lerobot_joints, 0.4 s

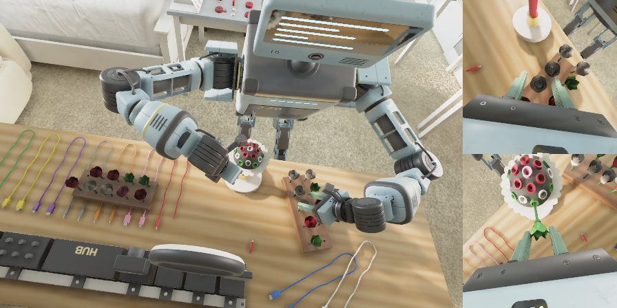R joints 146 52 -103 111 -51 87 -88, 413 -197 220, -28 26 -93, 58 82 6, 37. L joints 106 32 -70 94 114 -93 -75, 455 74 137, -44 -42 -79, -67 74 -3, 51. Torso joints 356. Base. Camera 743 -220 880, -51 4 -86, -4 100 7
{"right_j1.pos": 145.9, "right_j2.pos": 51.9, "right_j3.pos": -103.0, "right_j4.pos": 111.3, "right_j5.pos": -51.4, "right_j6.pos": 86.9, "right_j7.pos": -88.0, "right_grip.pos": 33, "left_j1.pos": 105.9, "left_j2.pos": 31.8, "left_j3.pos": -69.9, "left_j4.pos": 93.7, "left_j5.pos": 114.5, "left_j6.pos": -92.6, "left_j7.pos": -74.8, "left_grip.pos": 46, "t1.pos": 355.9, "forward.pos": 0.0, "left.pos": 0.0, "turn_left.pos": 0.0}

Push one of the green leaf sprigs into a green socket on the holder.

{"right_j1.pos": 145.4, "right_j2.pos": 52.0, "right_j3.pos": -102.9, "right_j4.pos": 113.2, "right_j5.pos": -51.7, "right_j6.pos": 85.5, "right_j7.pos": -86.7, "right_grip.pos": 28, "left_j1.pos": 105.9, "left_j2.pos": 31.8, "left_j3.pos": -69.9, "left_j4.pos": 93.7, "left_j5.pos": 114.5, "left_j6.pos": -92.6, "left_j7.pos": -74.8, "left_grip.pos": 46, "t1.pos": 355.9, "forward.pos": -0.2, "left.pos": 0.0, "turn_left.pos": 0.0}
